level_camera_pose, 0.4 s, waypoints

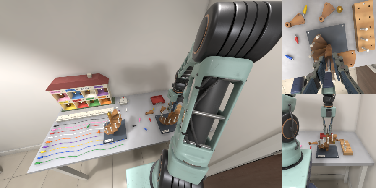R 227 550 441, 1 100 0, 96 -1 28, 20. Base. Camera 730, 0 67 74, 100 0 0
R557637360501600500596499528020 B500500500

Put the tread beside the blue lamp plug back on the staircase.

R557637360501600500596499528035
